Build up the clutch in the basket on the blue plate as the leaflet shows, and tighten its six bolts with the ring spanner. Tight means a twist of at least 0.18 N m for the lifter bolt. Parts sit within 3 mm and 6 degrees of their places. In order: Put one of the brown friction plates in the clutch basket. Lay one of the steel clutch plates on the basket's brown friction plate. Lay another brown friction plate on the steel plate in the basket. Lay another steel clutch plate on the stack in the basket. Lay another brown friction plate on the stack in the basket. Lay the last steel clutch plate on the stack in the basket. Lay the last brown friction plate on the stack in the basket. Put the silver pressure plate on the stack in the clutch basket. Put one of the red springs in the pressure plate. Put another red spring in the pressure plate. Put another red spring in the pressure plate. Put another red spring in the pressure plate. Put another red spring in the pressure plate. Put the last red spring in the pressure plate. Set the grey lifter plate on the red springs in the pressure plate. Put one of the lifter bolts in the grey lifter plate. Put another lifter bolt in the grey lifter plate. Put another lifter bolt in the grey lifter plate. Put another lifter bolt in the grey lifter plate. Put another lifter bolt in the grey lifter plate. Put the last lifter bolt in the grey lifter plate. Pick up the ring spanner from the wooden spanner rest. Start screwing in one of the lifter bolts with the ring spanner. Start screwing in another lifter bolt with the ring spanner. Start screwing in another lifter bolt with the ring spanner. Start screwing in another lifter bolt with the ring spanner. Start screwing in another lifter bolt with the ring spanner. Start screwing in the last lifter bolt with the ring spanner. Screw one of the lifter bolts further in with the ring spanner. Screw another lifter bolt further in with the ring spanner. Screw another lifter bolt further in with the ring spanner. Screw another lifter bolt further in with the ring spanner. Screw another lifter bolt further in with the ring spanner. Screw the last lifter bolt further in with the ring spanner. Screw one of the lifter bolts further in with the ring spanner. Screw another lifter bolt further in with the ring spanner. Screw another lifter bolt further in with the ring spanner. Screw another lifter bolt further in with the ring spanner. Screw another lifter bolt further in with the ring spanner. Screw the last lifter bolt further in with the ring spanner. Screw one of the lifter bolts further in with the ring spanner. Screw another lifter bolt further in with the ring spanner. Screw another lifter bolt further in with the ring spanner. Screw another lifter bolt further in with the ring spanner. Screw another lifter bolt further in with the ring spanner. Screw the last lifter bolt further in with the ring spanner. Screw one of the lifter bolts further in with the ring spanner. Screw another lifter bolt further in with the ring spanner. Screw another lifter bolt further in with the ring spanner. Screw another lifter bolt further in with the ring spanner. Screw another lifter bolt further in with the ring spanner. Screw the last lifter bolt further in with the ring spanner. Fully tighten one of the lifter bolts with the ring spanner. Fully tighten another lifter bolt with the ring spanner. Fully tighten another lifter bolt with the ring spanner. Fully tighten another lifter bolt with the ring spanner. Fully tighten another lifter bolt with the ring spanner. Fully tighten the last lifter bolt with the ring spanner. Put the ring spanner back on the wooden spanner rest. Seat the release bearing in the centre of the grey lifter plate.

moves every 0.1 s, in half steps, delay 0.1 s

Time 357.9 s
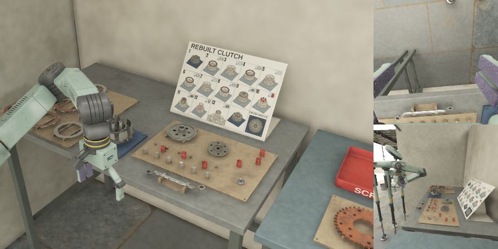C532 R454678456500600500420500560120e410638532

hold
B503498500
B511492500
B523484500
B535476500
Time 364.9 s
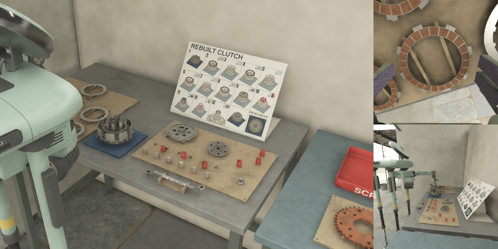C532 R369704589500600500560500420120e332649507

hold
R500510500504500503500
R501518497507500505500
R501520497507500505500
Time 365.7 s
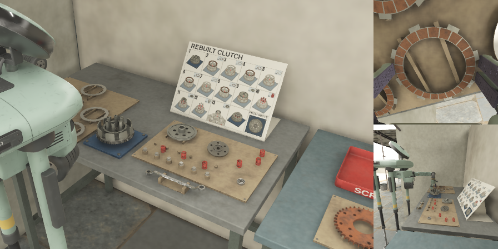C532 R369709589497600504559505420120e331651506

R500504500492500493500
hold
R500502500497500499500
R500500500
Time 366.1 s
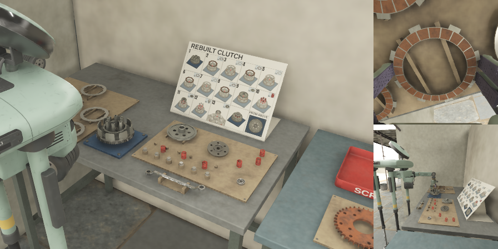C532 R369710589500600500560500420120e331652507

R500500500500500500494
hold
hold
R500500500500500500504
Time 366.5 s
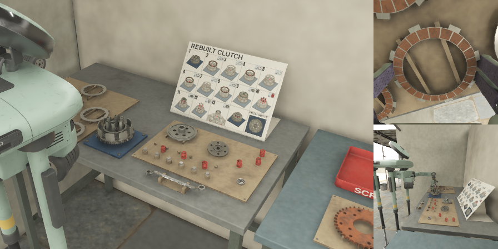C532 R369710589500600500560500420118e331652507

hold
hold
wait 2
R500492500
R500476500
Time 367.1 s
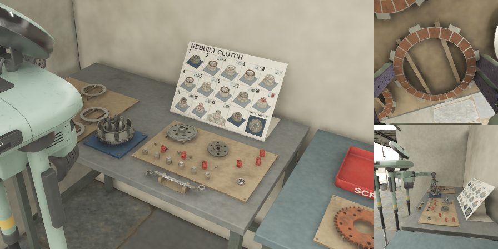C532 R369709589500600500560500420118e331652507

R513460495
R534450487
R561450478
R583456469
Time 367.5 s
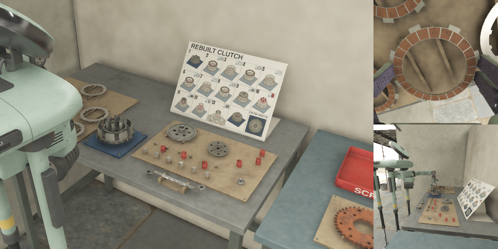C532 R372702588500600500560500420118e332648507

R596462464
R600462462e514492531
R602462463e516496539
R600464462e521490541
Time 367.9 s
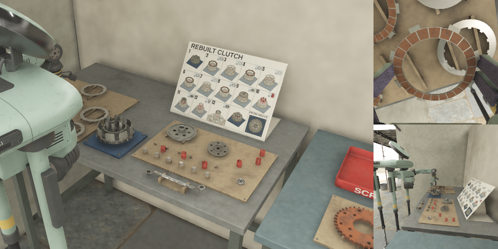C532 R391694581499600501560501420118e335642511

R602466461e525496552
R602470461e529494557
R606478461e536488560
R606486461e541498571
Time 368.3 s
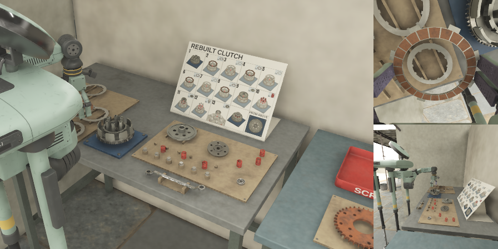C532 R411687573500600501560501420118e340641520

R604496462e546498571
R601500464499502498500e552490566
R588500466e553498563
R569500473e544508554
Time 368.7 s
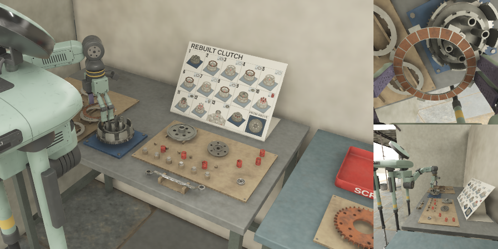C532 R433685566499600500559501420118e350638534

R548504484e533504537
R529510490e519500519
R513512495
hold
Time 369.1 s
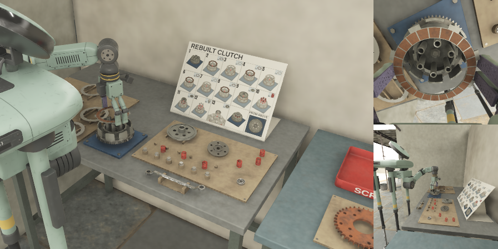C532 R444686561500600500559500419118e357639542

hold
hold
R499506503
R501514506500498500500
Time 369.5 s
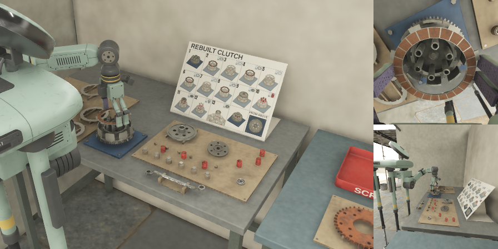C532 R444687561500600500559500419118e357639543

R501526506
R501532502
R500530500
R500522500
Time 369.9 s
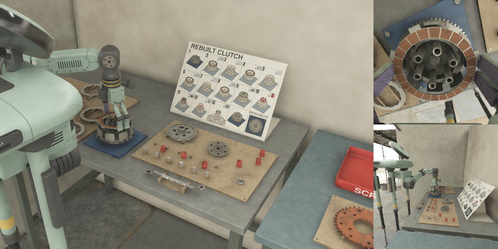C532 R445693562500600500560500420118e357642544

R500514500
R500512500
hold
R500502500500500500510
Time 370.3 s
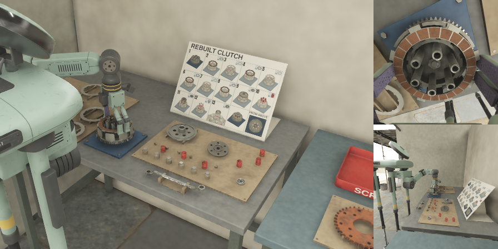C532 R445695562500600500560500420118e356643544

hold
hold
hold
hold
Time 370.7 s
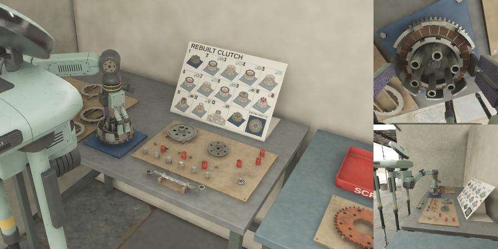C532 R445695562500600500560500420120e356643544

hold
hold
R500484500
R496470502
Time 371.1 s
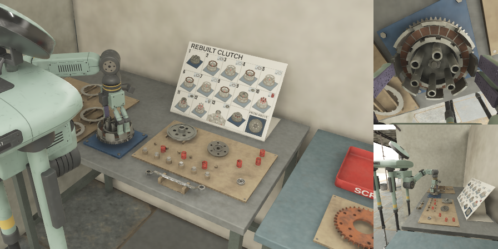C532 R445695562500600500560500420120e356643544

R484458504
R467458506
R437472512
R413490518
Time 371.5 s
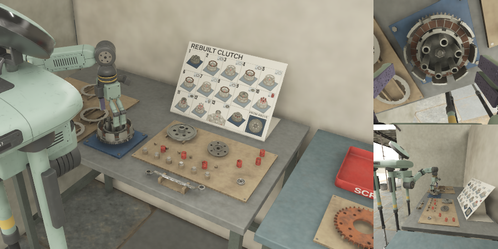C532 R440687563500600500560500420120e354641541

R398502521
R395508523
R395522523e446516422
R399536523e456510424
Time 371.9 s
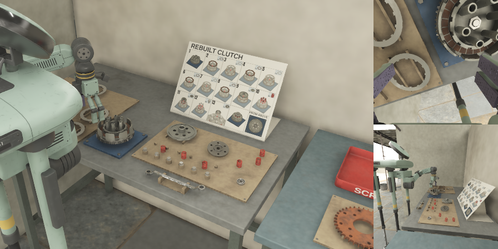C532 R419688567501600500560500420120e342648530

R408546518e460518431
R423550517e472510440
R447552511e483498455
R467550506e489508474
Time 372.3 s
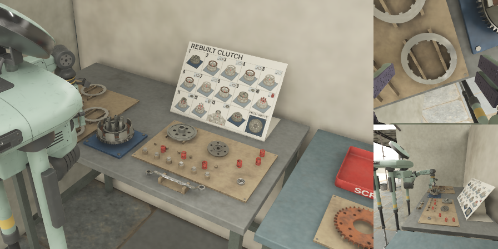C532 R402697571501600500560499420120e334651515

R487538502
R496526502
hold
hold
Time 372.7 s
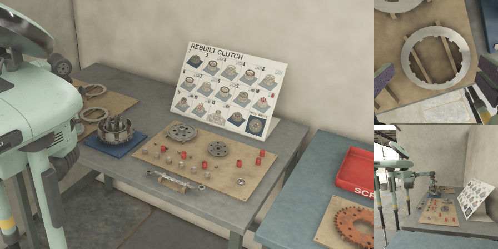C532 R399704572500600500560500420120e332653512

hold
R500512500
R500522500
R500524500
R500518500
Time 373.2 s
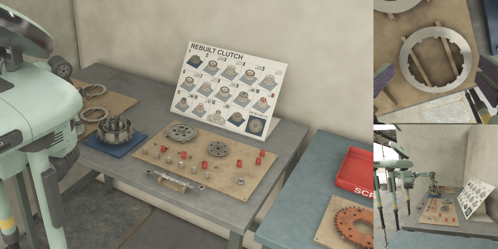C532 R399707572500600500560500420120e332655512

R500512500
hold
hold
R500498500500500500489
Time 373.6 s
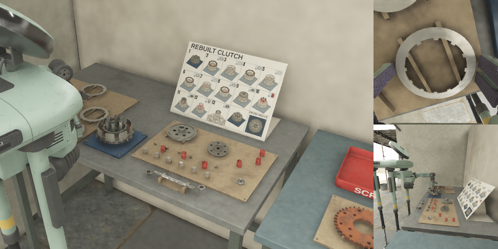C532 R399709572500600500560500420120e331655512

hold
R500500500
hold
hold
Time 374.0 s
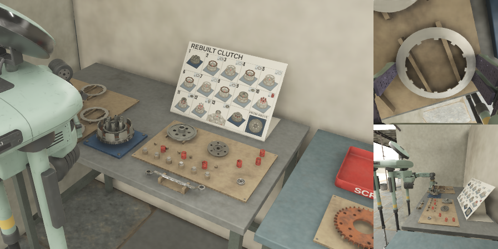C532 R399709572500600500560500420113e331655512

hold
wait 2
R500498500
R500484500
R504464500
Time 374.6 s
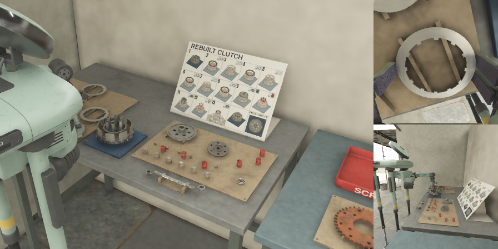C532 R399709572500600500560500420112e331655512

R524438494500502500500
R547422491500506500500
R570418487500508500500
R584426484500510500500
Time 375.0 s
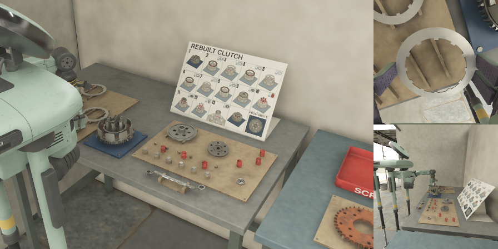C532 R405695570500600501558500418112e334649514

R597450479500510500500
R608472478500508500500
R612488476497506499500e557490585
R604496478499506498500e558500583
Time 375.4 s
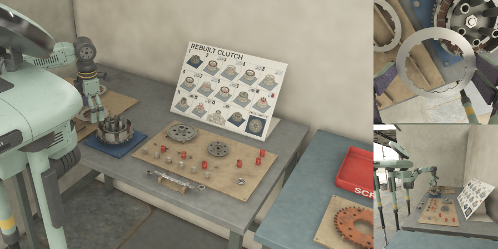C532 R426686566499600501553501415112e344639526

R587502482e554496565
R567502486500504500500e544500551
R543508491e528518542
R521512498e513526529
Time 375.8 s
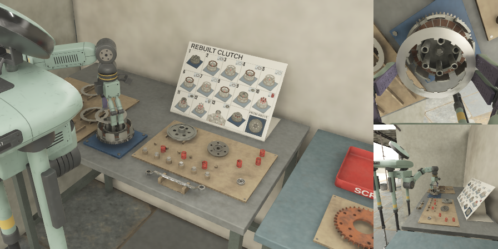C532 R443686563499600500550501413112e355638540

R508510498
R502504499
hold
hold
hold
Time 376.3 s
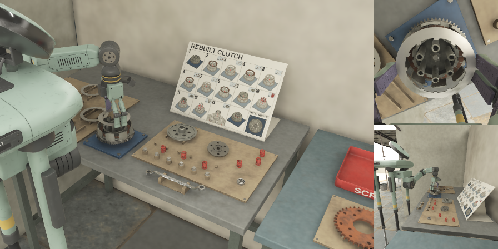C532 R444688562500600500550500413112e357641544

hold
hold
R498500501
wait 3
R500510500
R500522500501500497500
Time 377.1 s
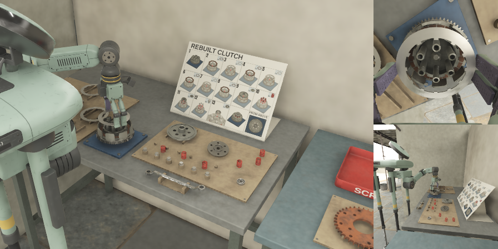C532 R444688563499600500550500413112e357641544

R500530500
R500526500
R500520500
R500514500
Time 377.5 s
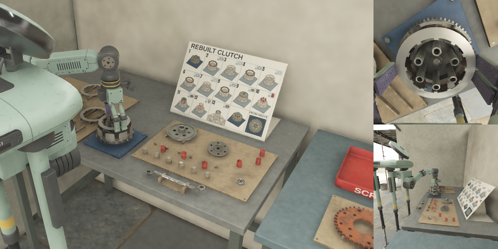C532 R444693563501600500550500413112e356644544

R500508500
R500502500500500500510
hold
hold
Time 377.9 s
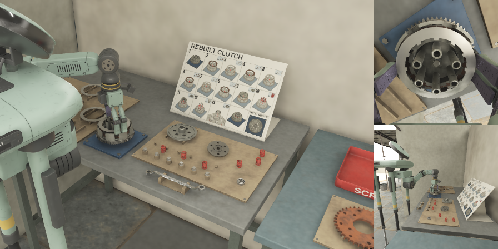C532 R444695563501600500550500413115e356645545

hold
hold
hold
R500486500
R499472503
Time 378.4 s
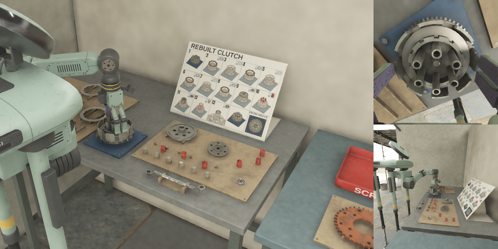C532 R444695563501600500550500413120e356645545

R489460510500498500500
R476462524500496500500
R456472545500492500500
R437490562498488501500
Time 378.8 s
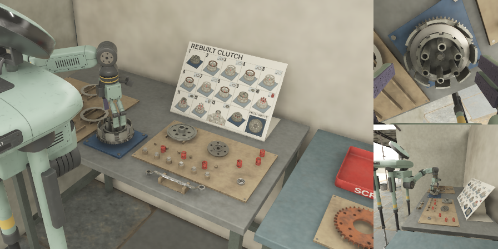C532 R442688565501600501551500414120e355643543

R427502572498486501500
R424504575501484502500
R425508577501484502500
R424514575501482502500
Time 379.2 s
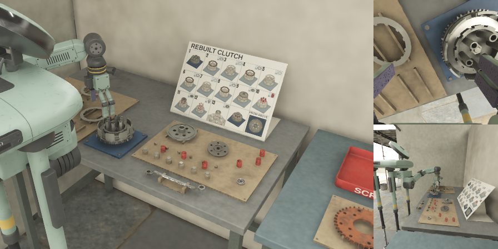C532 R428687579501600500559499419120e349646538

R422518576501480502500
R422520576503480501500
R425522577503480501500
R425522577501480502500
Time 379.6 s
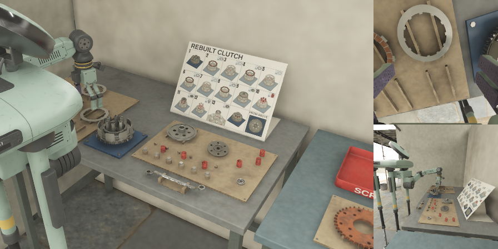C532 R412690594500600499569499427120e346650536

R425522577501480502500
R426522574503480501500
R430524570503482501500
R442524561503484501500
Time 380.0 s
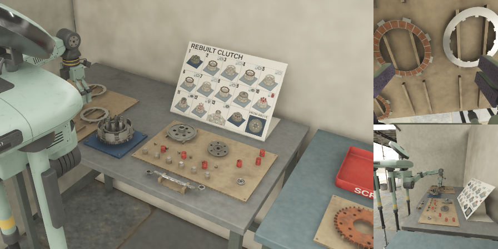C532 R396694610500600499579499438120e346653537

R458534544501488502500
R477540525
R490536512503498501500
R500522504
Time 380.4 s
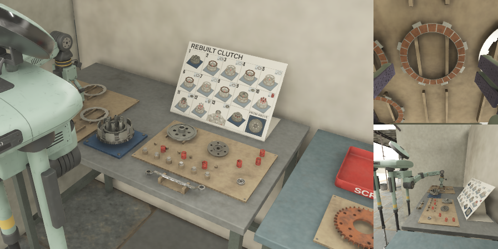C532 R387701619500600499583499445120e347656540

R500512500
hold
hold
hold
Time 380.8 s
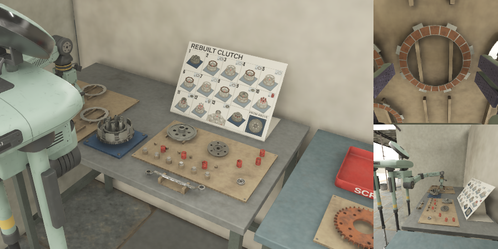C532 R387704619500600500584500445120e346658540

R502508499502498504500
R502516499504498507500
R503522501504500507500
R501518502
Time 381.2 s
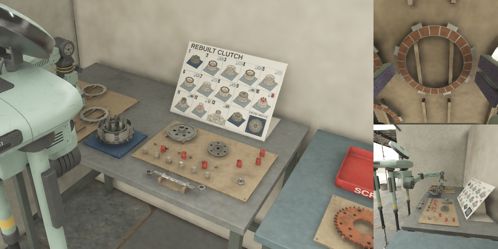C532 R387706619497600502584504446120e346658539

R498514501
R496508502
R496504502497500495500
R498504501495500491500
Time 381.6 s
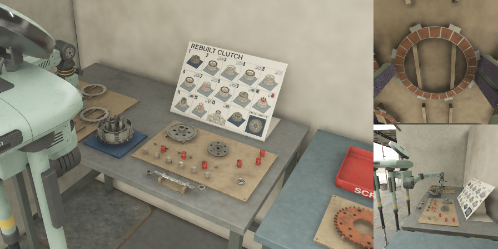C532 R387709620497600502584503445120e346659540

hold
hold
hold
R500500500500500500494
hold
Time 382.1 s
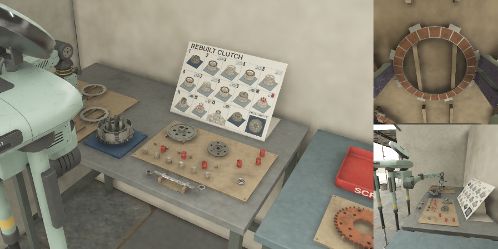C532 R387709620500600500584500445120e346660540

hold
hold
hold
R500500500500500500495
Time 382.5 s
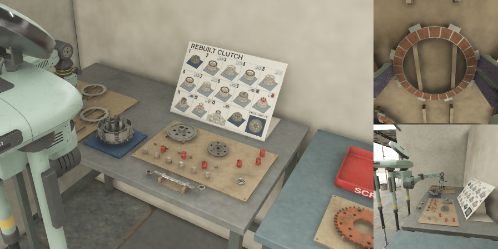C532 R387709620500600500584500445118e346660540

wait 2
R502492499
R502476499
R511460490500502500500
R525452474500506500500
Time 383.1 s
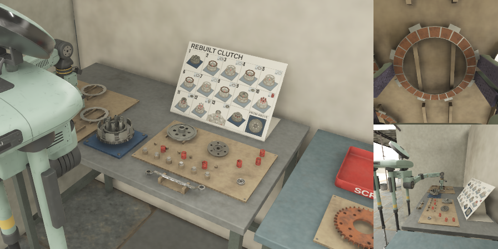C532 R387707620500600500584500445118e346659540

R546450454500510500500
R564456436498514501500
R575464428498514501500
R580466423499516498500
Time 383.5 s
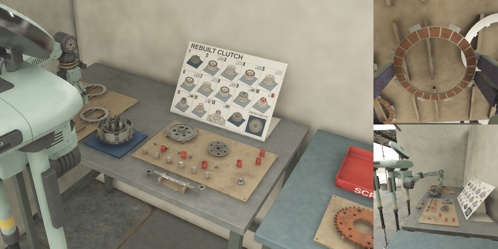C532 R395698611499600501580501440118e346654537

R577464422499516498500
R577464422497516499500
R580466420497516499500
R582470419497516499500
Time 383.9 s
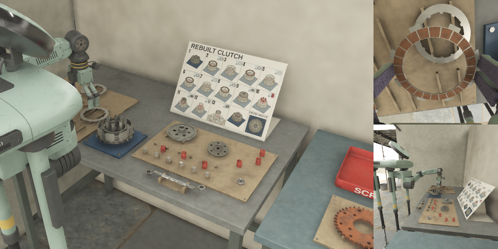C532 R413690593499600501572501431118e347647536

R580478420497514499500e516486514
R582488419497512499500
R581496422499512498500
R577498427499510498500
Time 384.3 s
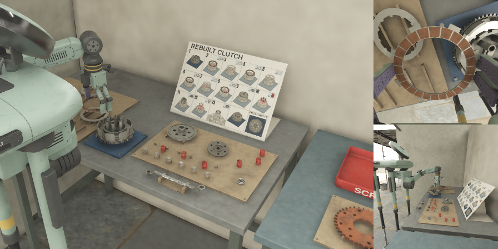C532 R428686579499600501566501425118e350645538

R567500434499508498500
R557500444497506499500
R539504462497506499500
R523510479
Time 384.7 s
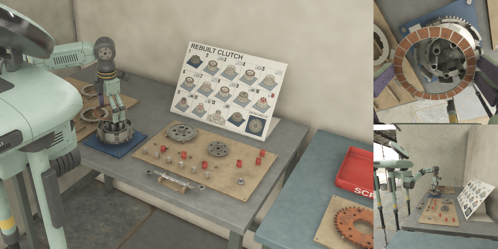C532 R441686565499600501561501421118e356640542

R511512490
hold
hold
hold
